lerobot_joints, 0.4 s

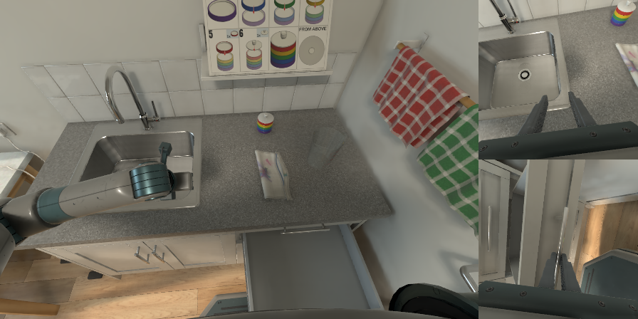R joints -41 -10 31 61 -46 47 119, 64 -287 652, 82 0 -57, -57 0 -82, 12. L joints 47 39 -74 134 27 -98 80, 513 157 1051, 50 0 -87, 0 -100 0, 50. Torso joints 942. Base. Head -5 52. Camera 127 -6 1660, 61 -5 -79, -9 -100 0
{"right_j1.pos": -41.1, "right_j2.pos": -10.1, "right_j3.pos": 30.5, "right_j4.pos": 60.9, "right_j5.pos": -45.5, "right_j6.pos": 46.6, "right_j7.pos": 118.8, "right_grip.pos": 9, "left_j1.pos": 46.7, "left_j2.pos": 39.4, "left_j3.pos": -74.1, "left_j4.pos": 133.7, "left_j5.pos": 26.6, "left_j6.pos": -98.4, "left_j7.pos": 80.4, "left_grip.pos": 39, "t1.pos": 942.0, "forward.pos": 0.0, "left.pos": 0.0, "turn_left.pos": 0.0, "pan.pos": -5.1, "tilt.pos": 52.1}

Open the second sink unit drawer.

{"right_j1.pos": -41.6, "right_j2.pos": -10.1, "right_j3.pos": 30.6, "right_j4.pos": 60.3, "right_j5.pos": -45.2, "right_j6.pos": 47.3, "right_j7.pos": 118.5, "right_grip.pos": 0, "left_j1.pos": 46.7, "left_j2.pos": 39.4, "left_j3.pos": -74.1, "left_j4.pos": 133.8, "left_j5.pos": 26.6, "left_j6.pos": -98.4, "left_j7.pos": 80.4, "left_grip.pos": 39, "t1.pos": 942.0, "forward.pos": -0.1, "left.pos": 0.0, "turn_left.pos": 0.0, "pan.pos": -5.1, "tilt.pos": 52.1}
